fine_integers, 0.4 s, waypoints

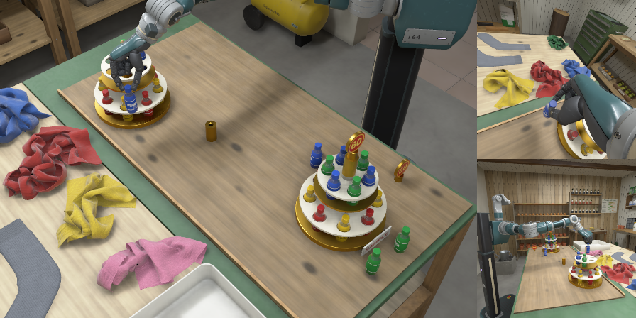R 376 -780 227, 34 3 -94, 8 -100 0, 6, tips 15 31 124, 16 60 125, 7 44 66, -10 42 58, -22 41 53. Base. Camera 1482 -382 1193, -67 -7 -74, -10 100 0
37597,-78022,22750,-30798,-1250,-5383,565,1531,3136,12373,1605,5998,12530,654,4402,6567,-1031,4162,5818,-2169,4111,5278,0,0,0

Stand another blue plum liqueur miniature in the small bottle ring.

25420,-85640,26925,-30894,-900,-5408,0,1601,3645,12240,1671,5490,12389,644,4389,6593,-967,4121,5872,-2102,4057,5299,-4,-9,1
